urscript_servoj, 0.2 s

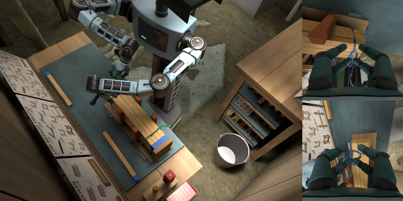R joints 114 18 -105 126 89 -87 -54, 359 -47 287, 33 -19 -93, -88 31 -37, 23, tips 19 -20 131, 19 19 131, -19 8 128, -19 -8 128. L joints 84 3 -89 61 -78 100 -33, 450 -18 228, -37 2 -93, -4 -100 0, 26, tips 18 21 131, 19 -21 131, -19 -8 127, -19 8 128. Torso joints 831. Base. Camera 899 541 1414, -42 -27 -87, -62 79 5
servoj([1.9882, 0.3157, -1.8266, 2.1995, 1.5493, -1.5190, -0.9489]) # right
rq_move(203) # right
set_thumb([0.019, -0.020, 0.131]) # right
set_index([0.019, 0.019, 0.131]) # right
set_middle([-0.019, 0.008, 0.128]) # right
set_ring([-0.019, -0.008, 0.128]) # right
servoj([1.4614, 0.0491, -1.5498, 1.0614, -1.3597, 1.7432, -0.5786]) # left
rq_move(196) # left
set_thumb([0.018, 0.021, 0.131]) # left
set_index([0.019, -0.021, 0.131]) # left
set_middle([-0.019, -0.008, 0.127]) # left
set_ring([-0.019, 0.008, 0.128]) # left
set_torso([0.831])
set_base([0.000, 0.000, 0.0000])

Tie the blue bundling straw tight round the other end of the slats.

servoj([2.0113, 0.1088, -1.8277, 2.1084, 1.5235, -1.5915, -0.7973]) # right
rq_move(202) # right
set_middle([-0.019, -0.004, 0.121]) # right
set_ring([-0.019, 0.004, 0.121]) # right
servoj([1.4557, 0.0490, -1.5482, 1.0527, -1.3567, 1.7379, -0.5686]) # left
rq_move(197) # left
set_middle([-0.019, 0.004, 0.121]) # left
set_ring([-0.019, -0.004, 0.121]) # left
set_base([0.000, 0.000, 0.0004])
